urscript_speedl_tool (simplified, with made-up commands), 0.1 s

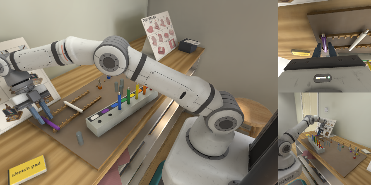R -334 460 436, 43 86 -27, 53 0 85, 24. Base. Camera 502, 3 59 81, 100 -5 0

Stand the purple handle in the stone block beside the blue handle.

speedl(in_tool([0.007, 0.001, 0.019, -0.01, -0.02, 0.00]), a=5)
rq_move(234)
set_base([0.000, 0.000, 0.00])
